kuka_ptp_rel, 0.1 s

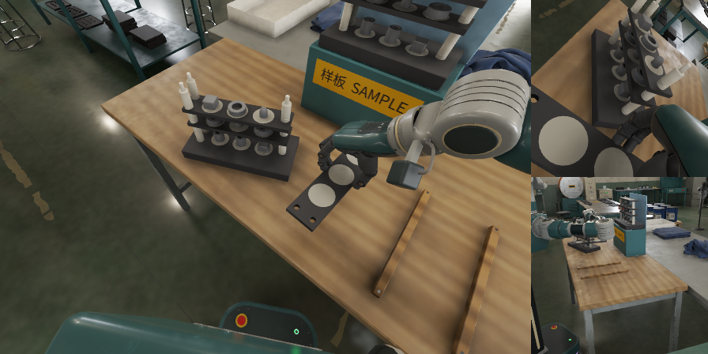R joints 96 67 -88 135 88 -60 16, 393 -96 137, -1 -3 -100, 58 82 -3, 54, tips 14 13 124, 24 81 125, 6 82 125, -10 41 57, -22 41 52. Torso joints 615. Base. Camera 122 7 503, 54 10 -83, 17 -99 0

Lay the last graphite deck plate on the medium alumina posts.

PTP_REL {A1 1.46, A2 -4.18, A3 0.56, A4 -0.12, A5 -2.44, A6 -2.82, A7 8.51}
GRIP(39.5)
